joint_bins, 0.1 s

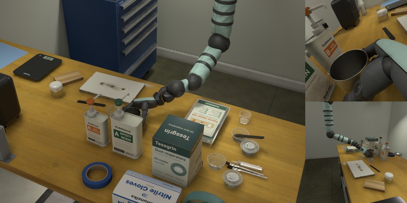R joints 8 -6 83 36 -15 78, 454 -215 54, 84 -7 -53, -9 -100 0, 93, tips 15 -8 124, 25 99 126, 5 102 125, -16 102 122, -39 98 105. Torso joints 491. Base. Camera 1506 383 1093, -71 -34 -61, -44 90 1

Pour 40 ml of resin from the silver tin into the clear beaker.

128 128 128 128 128 128 249 128 129 128 129 130 128 128 128 128 128 127 128 128 126 129 128 128 128 128
